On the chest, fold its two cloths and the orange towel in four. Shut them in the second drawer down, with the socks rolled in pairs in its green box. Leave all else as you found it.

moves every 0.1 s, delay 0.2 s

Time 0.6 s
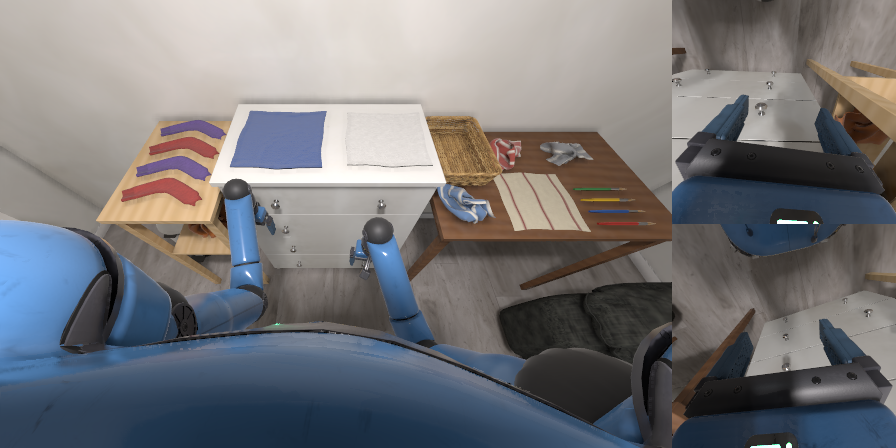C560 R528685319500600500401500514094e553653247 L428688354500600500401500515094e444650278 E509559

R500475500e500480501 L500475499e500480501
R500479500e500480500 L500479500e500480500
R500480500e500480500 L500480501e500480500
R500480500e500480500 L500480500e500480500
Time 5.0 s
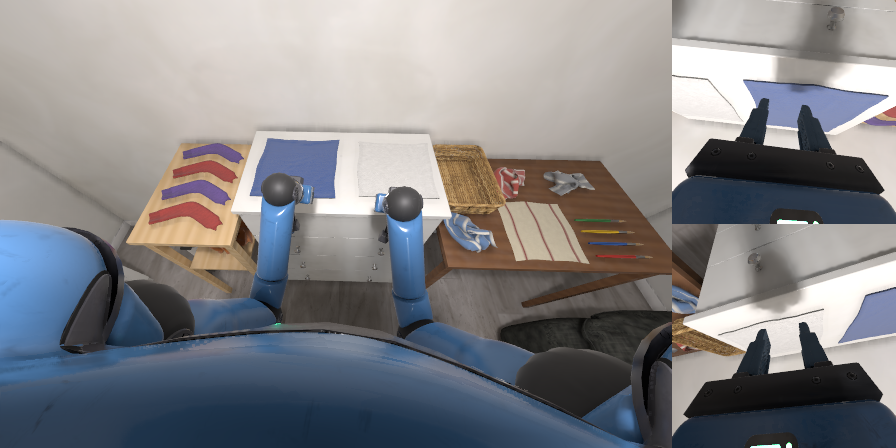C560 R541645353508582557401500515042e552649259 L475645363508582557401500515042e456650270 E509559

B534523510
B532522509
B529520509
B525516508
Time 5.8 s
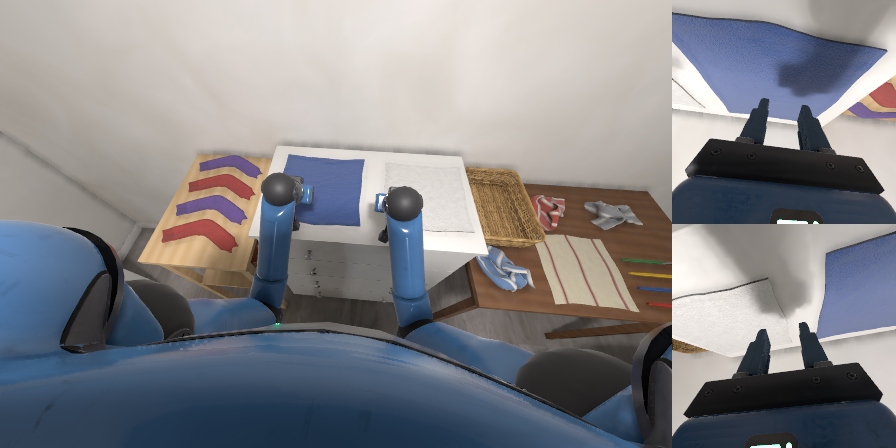C560 R541645353509582557401500515042e551649259 L475645362509582557401500515042e455650270 E509559

hold
R501499497 B501501500
B502502500
B503502501
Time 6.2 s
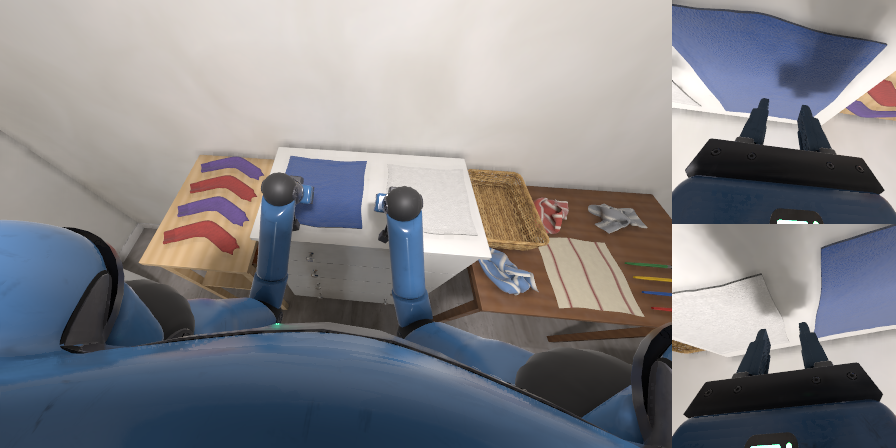C560 R541645353509582557401500515042e551649261 L475645363508582557401500515042e455650272 E509559

B504502501
B505503501
B505504502
B506504502
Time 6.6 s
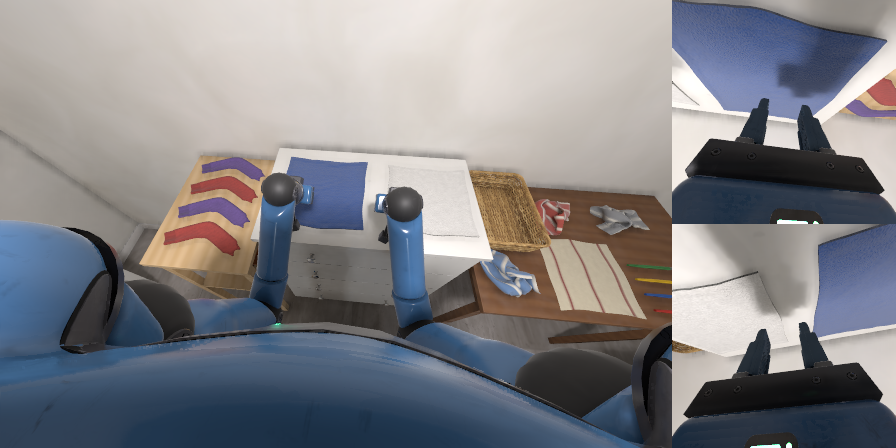C560 R541645353509582557401500515042e551649260 L475645362508582557401500515042e455650271 E509559

B507504502
B507505502
B507505502
B508505502
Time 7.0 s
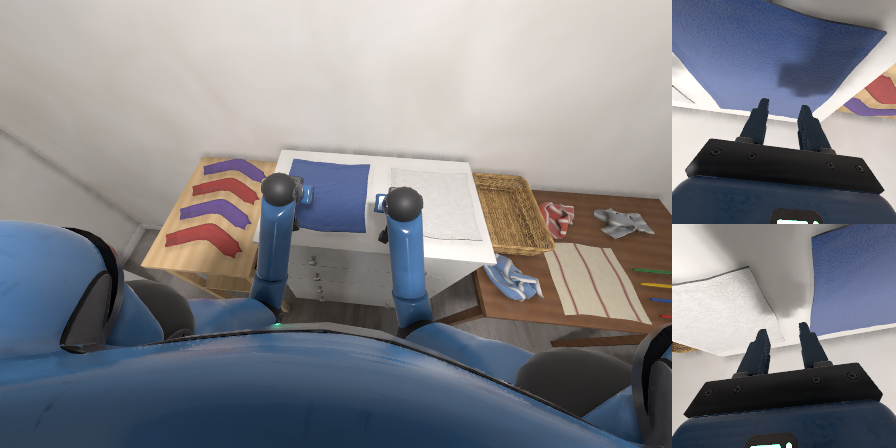C560 R541645353508582557401500515042e550649261 L475645363508582557401500515042e454650272 E509559

B509505503
B509506503
B508506502
B508506502
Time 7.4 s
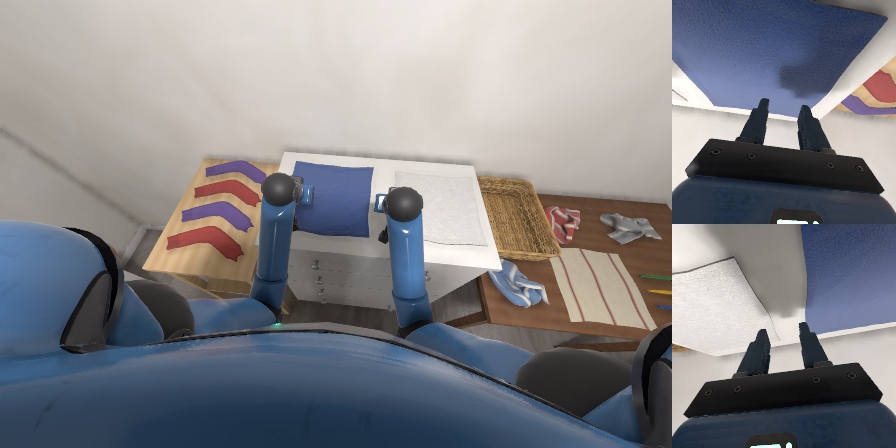C560 R541645353508582557401500515042e551649260 L475645363508582557401500515042e455650271 E509559

B509506503
B509506503
B508505502
B508505502
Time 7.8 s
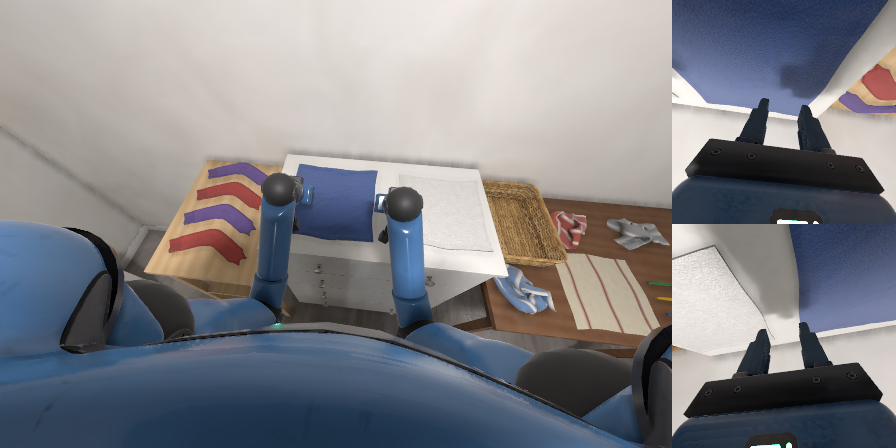C560 R541645353509582557401500515042e551649261 L475645363508582557401500515042e455650272 E509559

B508505503
B507505503
B507505502
B507504501
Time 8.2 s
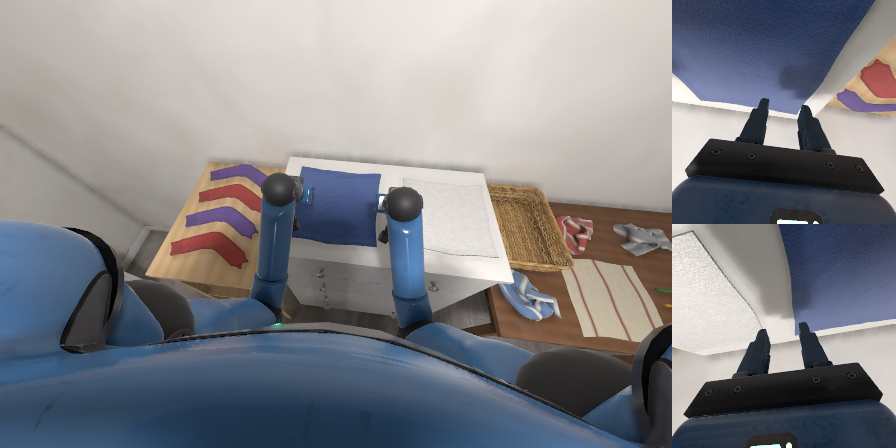C560 R541645353508582557401500515042e551649260 L475645363508582557401500515042e455650271 E509559

B506504502
B505503502
B504503501
B503502501
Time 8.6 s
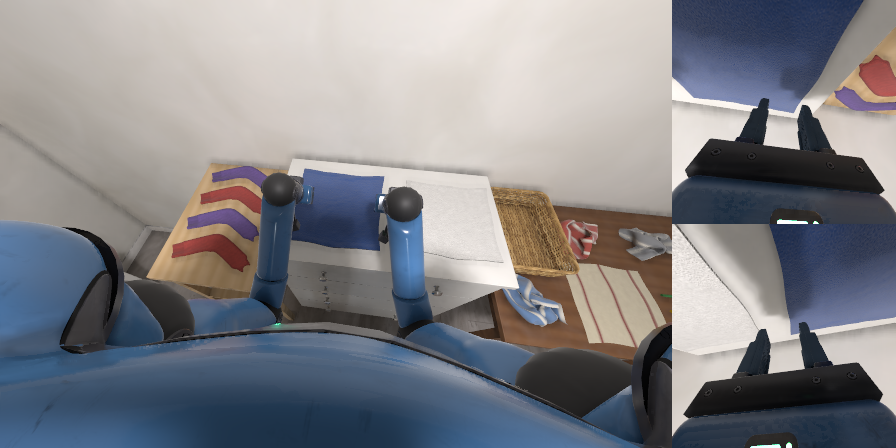C560 R541645353508582557401500515042e551649260 L475645362508582557401500515042e455650271 E509559

B502502501
B502501500
hold
hold
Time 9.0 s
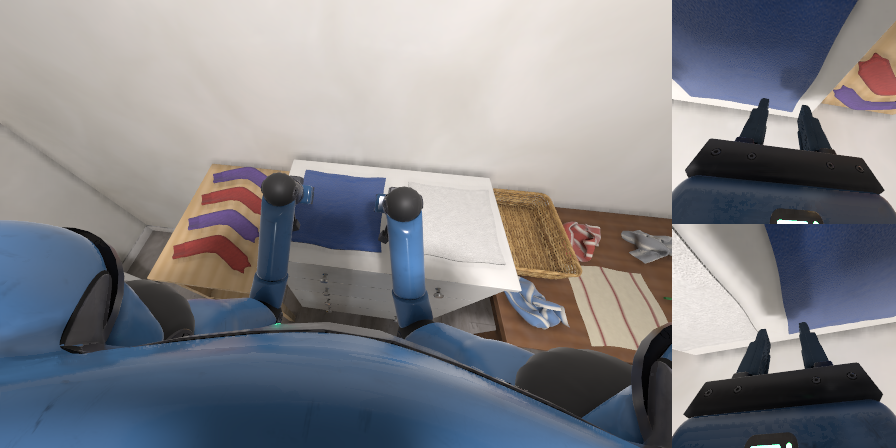C560 R541645353509582557401500515042e551649261 L475645363508582557401500515042e455650272 E509559

hold
B501501501
B502502501
B503502501
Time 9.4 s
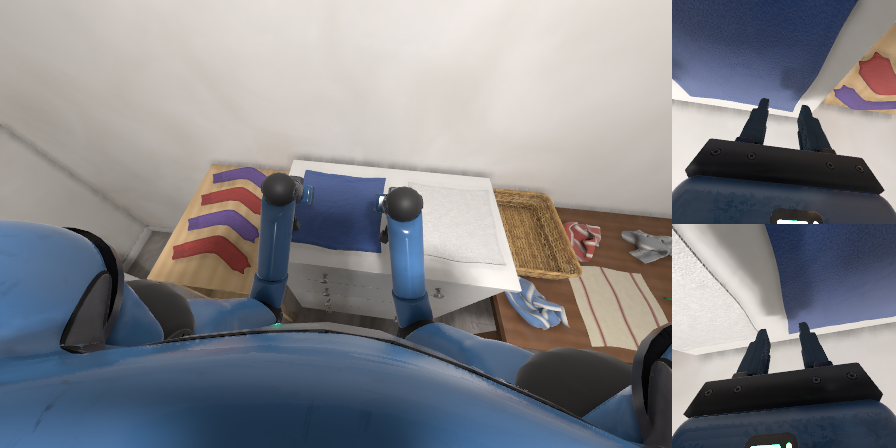C560 R541645353508582557401500515042e550649261 L475645363508582557401500515042e454650272 E509559

B503502501
B504502501
B504502501
B504503501
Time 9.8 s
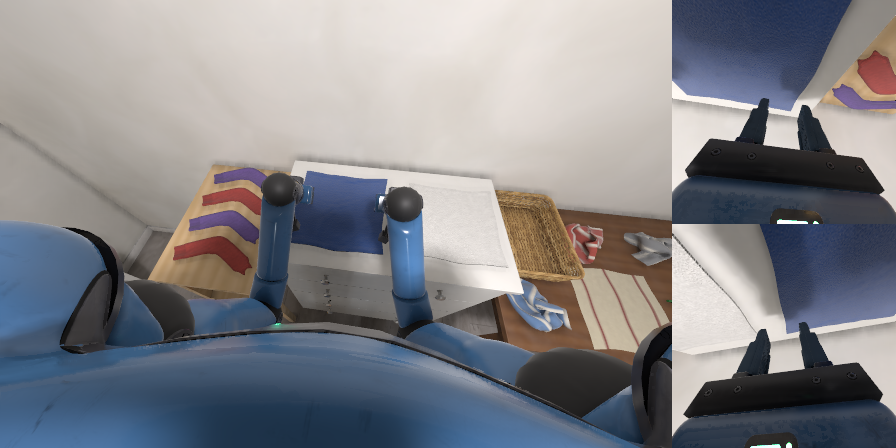C560 R541645353509582557401500515042e551649260 L475645362508582557401500515042e455650271 E509559

B504503501
B504503501
B504502502
B504502501
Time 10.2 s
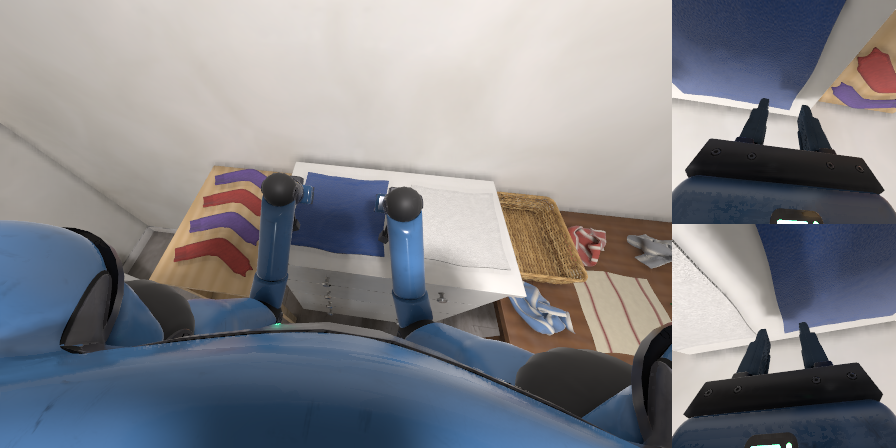C560 R541645353508582557401500515042e551649261 L475645363508582557401500515042e455650272 E509559

B504502501
B497498499
B492495498
B491495498
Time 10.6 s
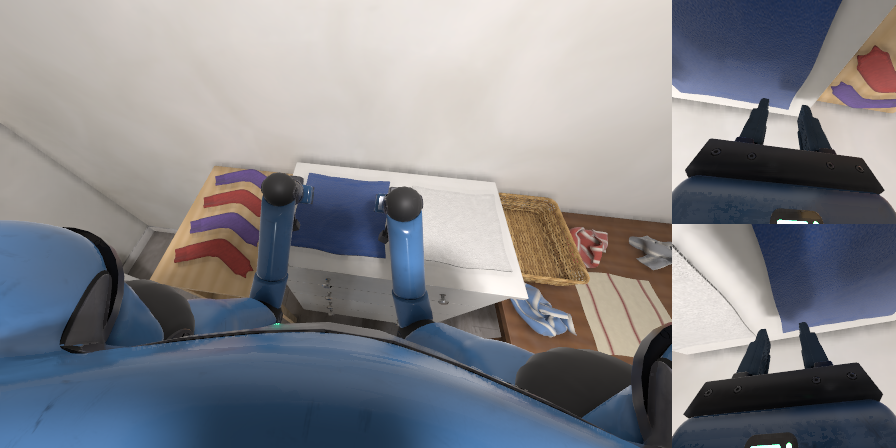C560 R541645353509582557401500515042e551649260 L475645362508582557401500515042e455650271 E509559

hold
hold
hold
hold
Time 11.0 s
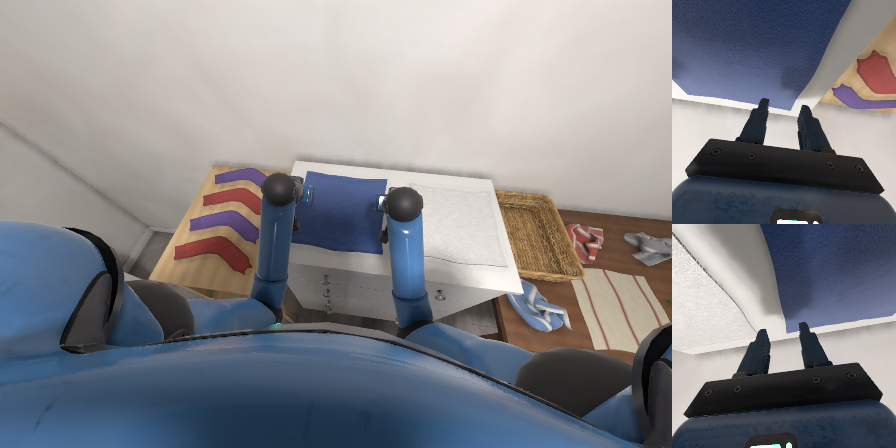C559 R541645353508582557401500515042e550649262 L475644363508582557401500515042e454651273 E509559

hold
hold
hold
hold
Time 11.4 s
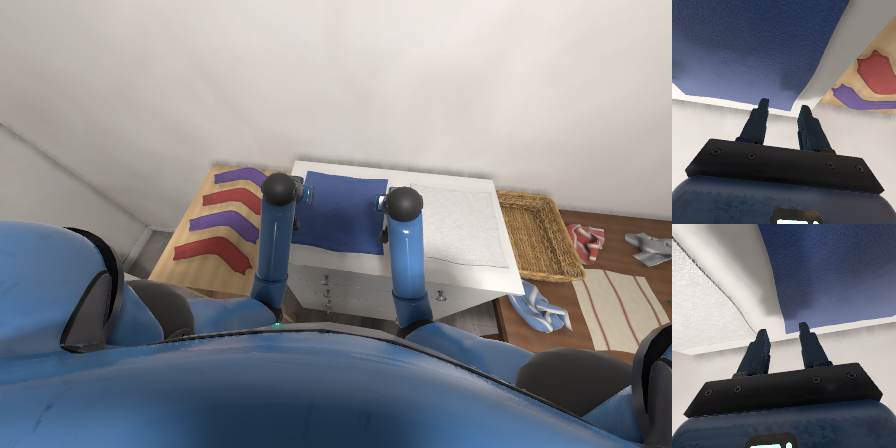C560 R541645353509582557401500515042e551649261 L475645363508582557401500515042e455650272 E509559

hold
hold
hold
hold
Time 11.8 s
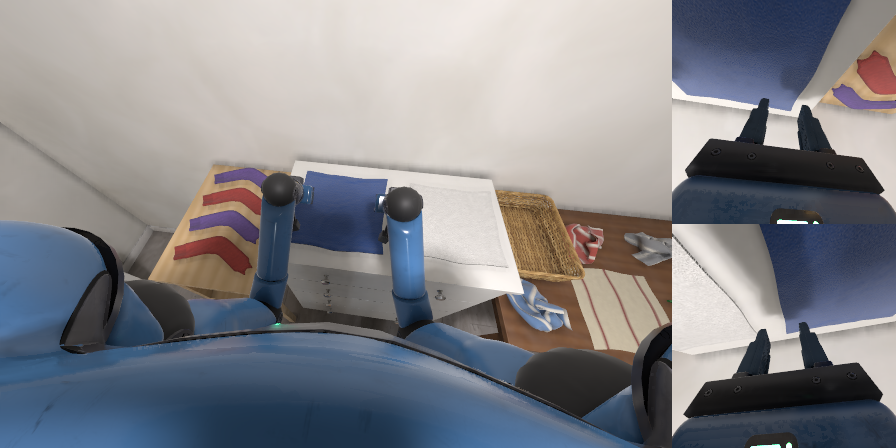C560 R541645353508582557401500515042e551649261 L475645363508582557401500515042e455650272 E509559

hold
hold
hold
B498499499
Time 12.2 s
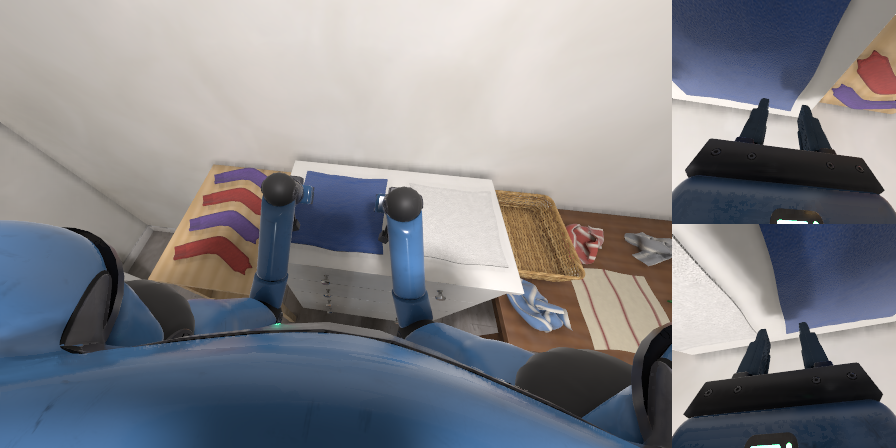C560 R541645353508582557401500515042e551649261 L475645363508582557401500515042e454650272 E509559

B496498499
B496497499
B497497499
R500500502 L501500502 B501501500
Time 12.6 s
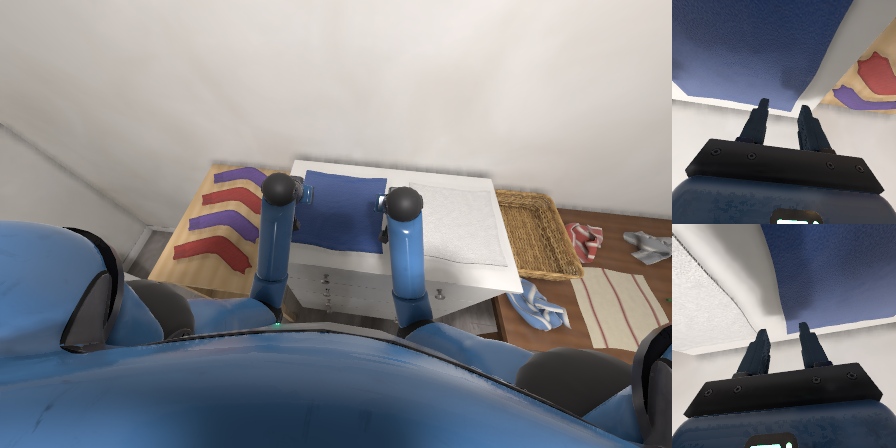C560 R541645353509582557401500515042e551649261 L475645362508582557401500515042e455650272 E509559

R499501511497500500500 L501501511497500500500
R497502523494500501503 L499502522494500501503
R497503533492499501500 L500504532492500501500
R500503537490499501505 L503504536490499501505
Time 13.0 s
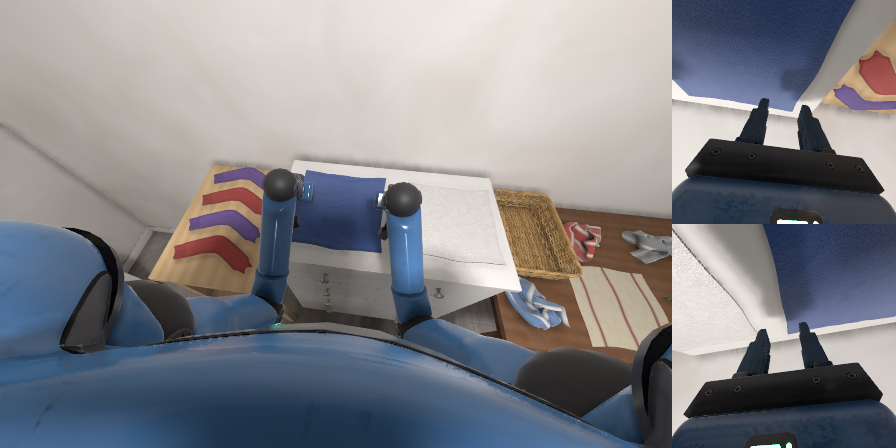C559 R541645356508583554401500515042e550649264 L475645366508583555401500515042e455650275 E509559

R501504537489500502500 L504504537489499502500
R501505536489500502500 L504504536489499502507
R500506535490499502500 L503506535489499502500
R500507534490499502503 L502507534490500501500
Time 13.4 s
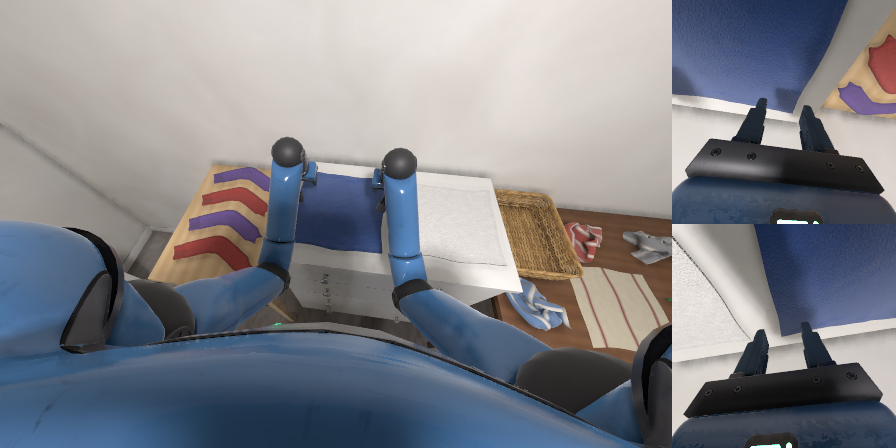C560 R541647372506591540401500514047e548641282 L476647382506591541401500514049e458643293 E509559

R502509533491500501500 L503510533491500501500
R503512532493500501500 L504513531492500501500
R503519531494499501500 L504519530494500501500
R504524528494499501500 L504523528495500501500
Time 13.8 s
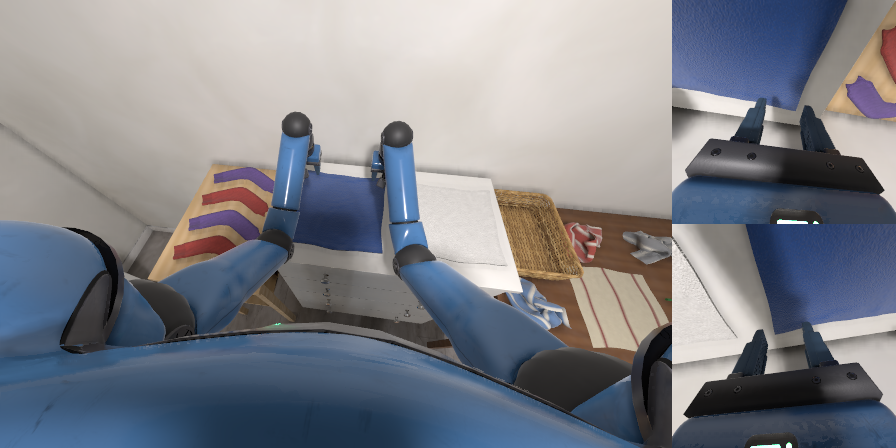C560 R542652389504597525401500513050e549626301 L478652398503597524401500513049e462629313 E509559

R503522521496500501500 L503522521496500501500
R502517514498500501500 L502517514498500500500
R501509506499500500500 L501508506
L500501501500500500500
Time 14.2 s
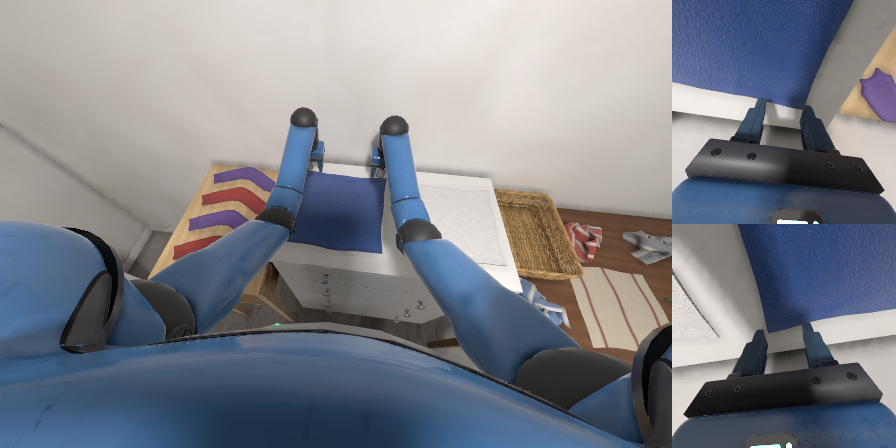C560 R543661398502598518401500513050e549618309 L479661408502598517401500513049e463622320 E509559

L500499499
hold
hold
R500501501 L500501500
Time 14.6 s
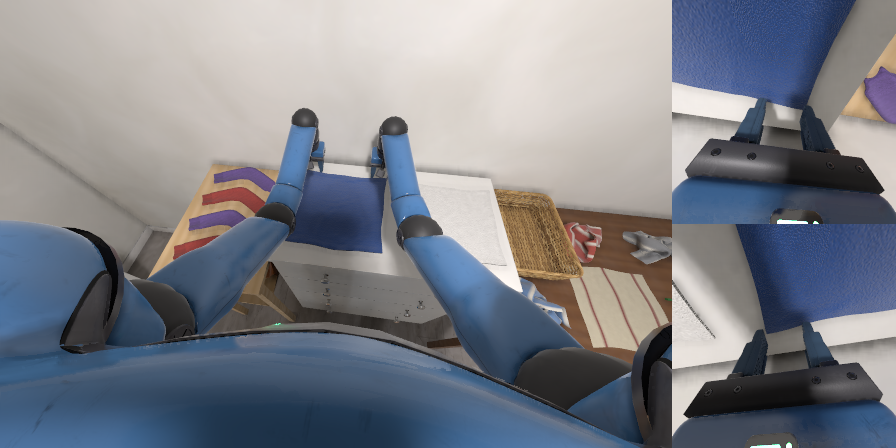C560 R543662399502598517401500513050e549616311 L479662409502599517401500513049e463620322 E509559

R499504501 L501504500
R499507501 L501507500
R499509501 L501509500
R499508501 L501509500
